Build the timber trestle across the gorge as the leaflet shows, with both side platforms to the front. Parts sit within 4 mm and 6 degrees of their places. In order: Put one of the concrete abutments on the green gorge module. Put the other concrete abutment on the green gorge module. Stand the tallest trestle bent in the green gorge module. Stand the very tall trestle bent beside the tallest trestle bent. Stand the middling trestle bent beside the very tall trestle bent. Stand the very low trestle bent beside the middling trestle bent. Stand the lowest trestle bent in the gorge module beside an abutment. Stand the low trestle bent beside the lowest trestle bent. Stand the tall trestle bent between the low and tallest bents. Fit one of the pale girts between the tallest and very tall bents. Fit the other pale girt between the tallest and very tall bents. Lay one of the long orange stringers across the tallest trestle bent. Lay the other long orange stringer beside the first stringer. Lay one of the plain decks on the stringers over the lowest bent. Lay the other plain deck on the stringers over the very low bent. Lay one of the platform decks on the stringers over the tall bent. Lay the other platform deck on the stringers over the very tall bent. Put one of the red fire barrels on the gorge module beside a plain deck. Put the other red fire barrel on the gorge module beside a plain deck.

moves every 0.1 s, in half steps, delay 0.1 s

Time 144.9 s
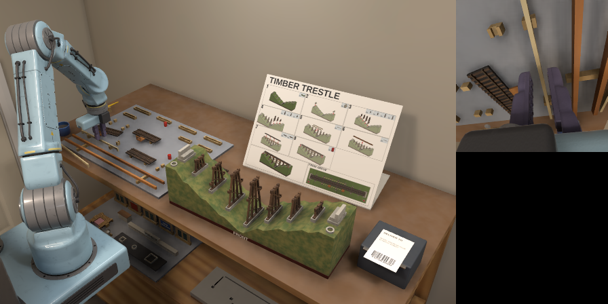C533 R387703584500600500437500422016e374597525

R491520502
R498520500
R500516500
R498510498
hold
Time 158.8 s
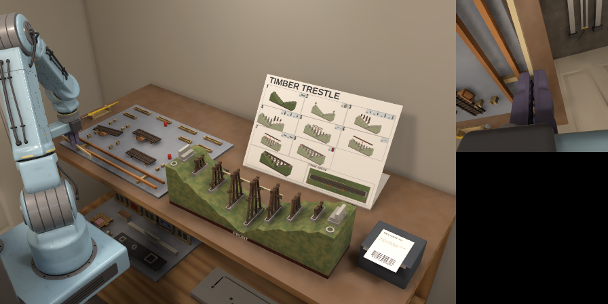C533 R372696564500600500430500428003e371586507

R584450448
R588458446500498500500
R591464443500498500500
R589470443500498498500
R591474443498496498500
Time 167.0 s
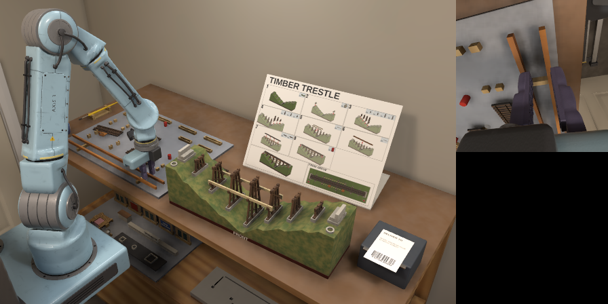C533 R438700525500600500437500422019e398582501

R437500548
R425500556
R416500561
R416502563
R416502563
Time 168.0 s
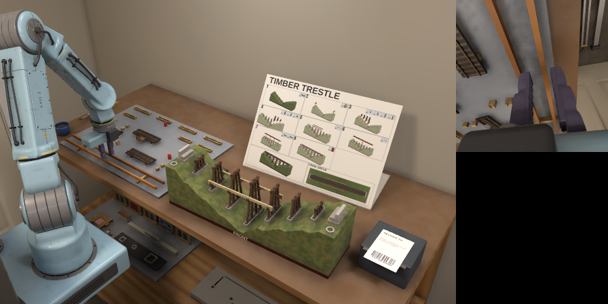C533 R399700553500600500437500422019e376585508

R485500511
hold
hold
hold
R501508494
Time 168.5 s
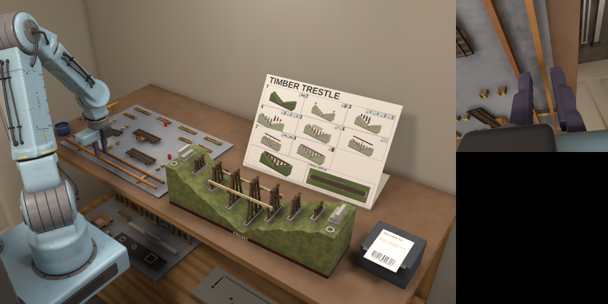C533 R395700556500600500437500422019e373586509

R502516488
R502522488
R502522492
R501516496
R500510500
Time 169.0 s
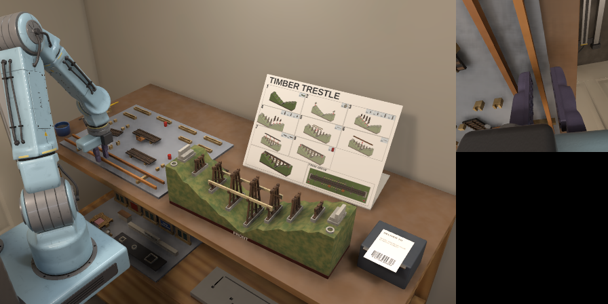C533 R396705554500600500437500422019e374587511

R498506498
R498504498
R498502498
hold
hold
R500500500500500500481
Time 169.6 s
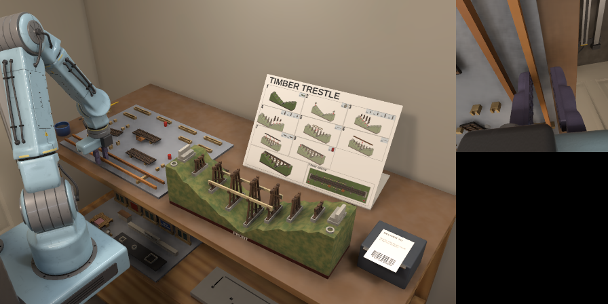C533 R395706553500600500437500422019e374588512

hold
hold
hold
hold
hold
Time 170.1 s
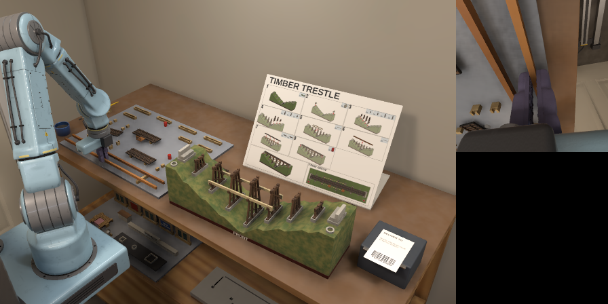C533 R395706554500600500437500422005e374588512

hold
hold
R500478500
R500454498
R503424496
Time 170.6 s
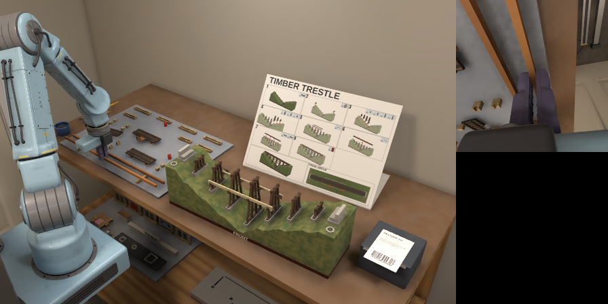C533 R395703554500600500437500422005e374587511

R509402496
R521392488498498500500
R535398480
R553410472
R567422461
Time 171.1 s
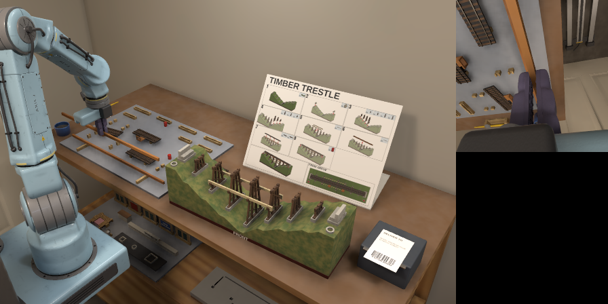C533 R401677550500600500438500422005e379578490

R581440453
R590458449500498498500
R595470446
R595478446
R597486446498500500500
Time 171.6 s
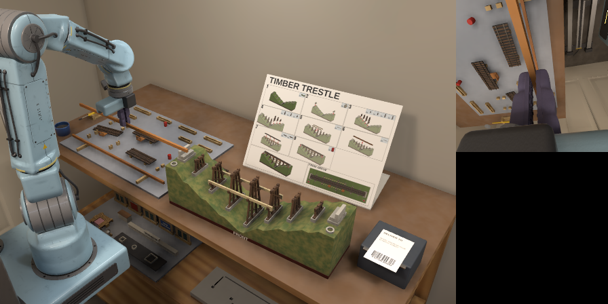C533 R424664537500600500439500421005e391574473

R597490444
R597492444498498498500
R599494443
R599498445e503506547
R595500446
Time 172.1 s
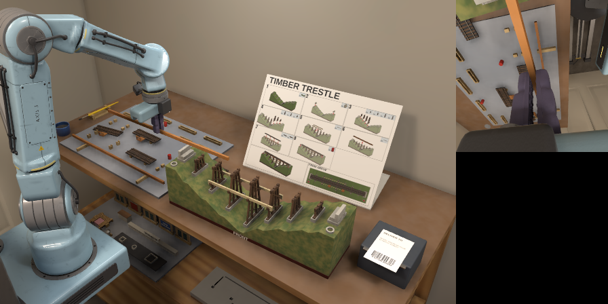C533 R451661522500600500439500420005e394574474

R597500446498498498500
R597502444
R597504444500498500500
R595504446
R597504444
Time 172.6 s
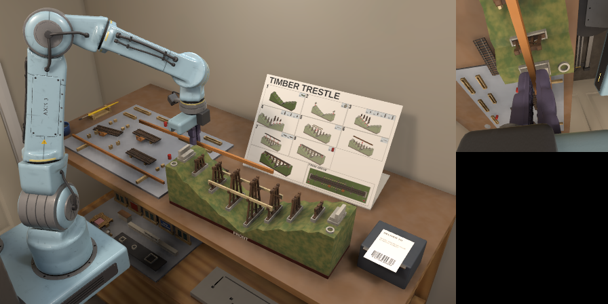C533 R477662507500600500440500420005e402578491

R597504444
R597506444498498498500
R593508445
R586512450
R572514457500500500500
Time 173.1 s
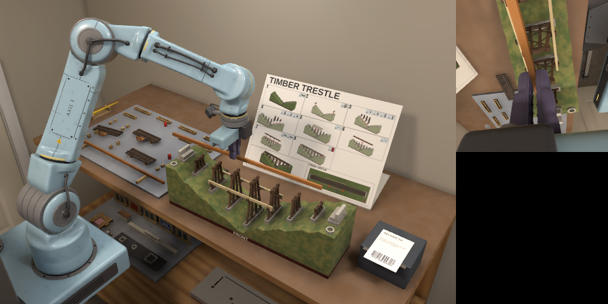C533 R503663492500600499441499419005e424587499

R546520475
R520524490
R505516497
hold
hold
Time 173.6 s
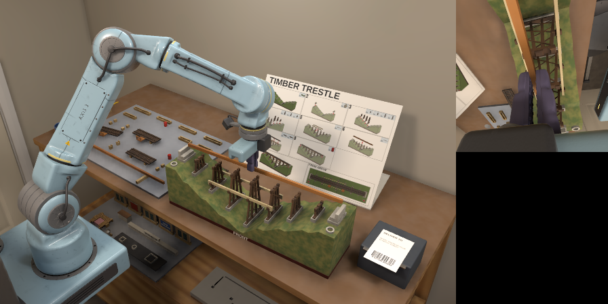C533 R512668487501600499441500419005e435593499

hold
R500506500
R500514500
R500514502
R498506502
R496502501
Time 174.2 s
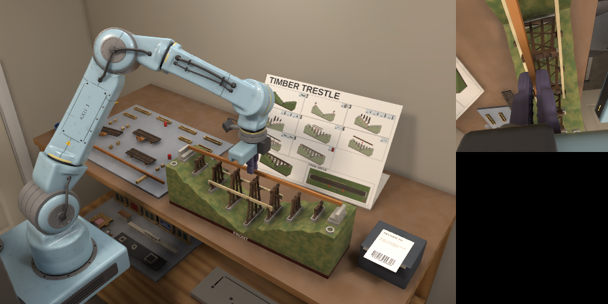C533 R512670487501600499441499419005e436593500

R498500502
R498502502
R500502502502498500500
R500504500502498502500
R500506498502500502500
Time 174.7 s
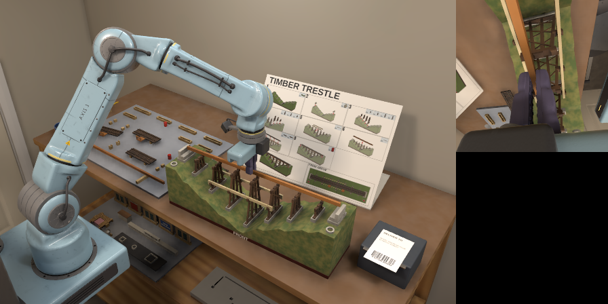C533 R511671487500600500442500419005e435593500

R500508500
R500508498
R500508498
R500508498
R500506500
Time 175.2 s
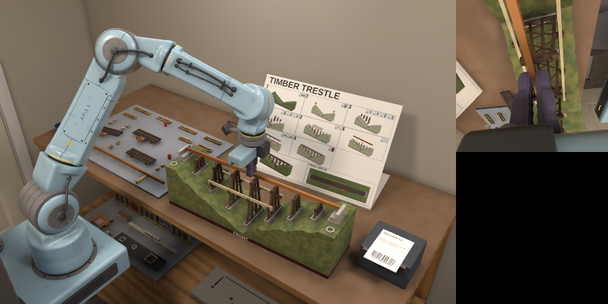C533 R512673487499600500442500419005e436594500

R502504502
R502504502
hold
hold
hold
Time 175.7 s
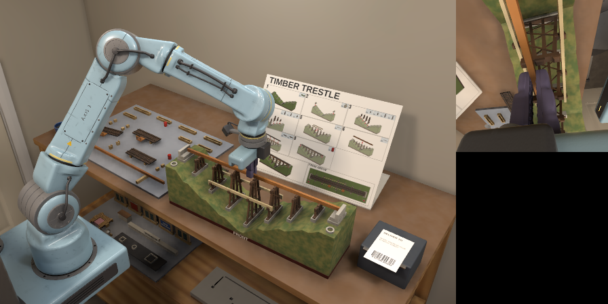C533 R512674487499600500442500419005e437594500

R500500500500500500512
R502500500
hold
hold
R500500502
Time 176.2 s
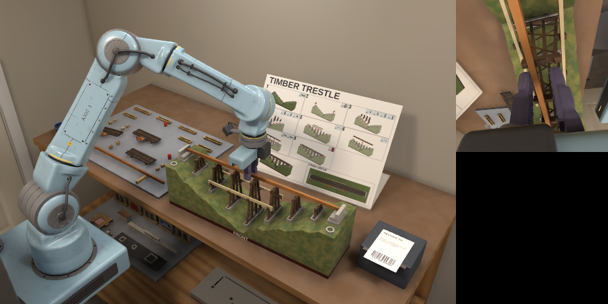C533 R512674487499600500442500419018e437594500

hold
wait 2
R502500502
R503496505
R499474506e491498502
R490452508e478486500
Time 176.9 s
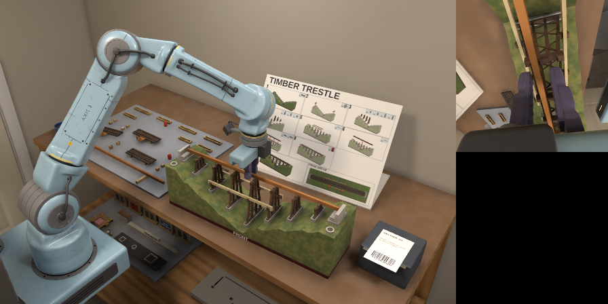C533 R512673488499600500442500419018e437594500

R467444522
R443446539500502500500
R422460552
R415474556
R410488559
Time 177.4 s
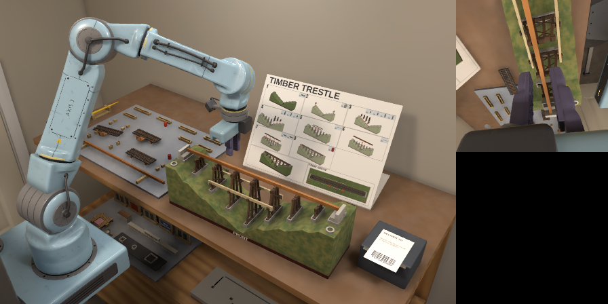C533 R498660497500600500441500419018e423587499

R408498561500502500500
R408510561
R412516560
R412522560e448488485
R413528558500502500500
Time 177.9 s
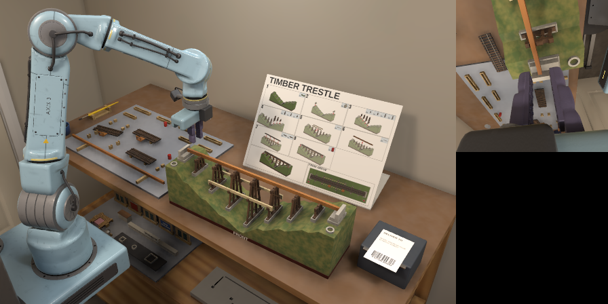C533 R474661514500600500440500420018e403579493

R412534560
R415536558
R415538556
R415540556500502502500
R415540556
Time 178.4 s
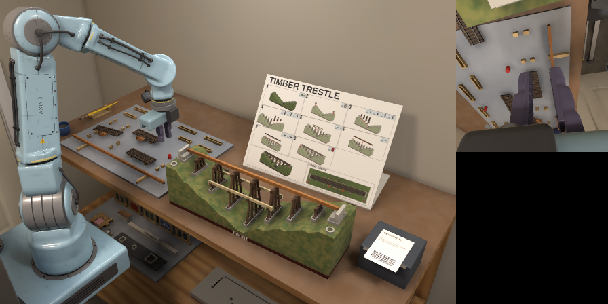C533 R450671529500600500439500420018e392578491

R417542557
R415544556
R415542556502502500500
R415542556e455518540
R418544553
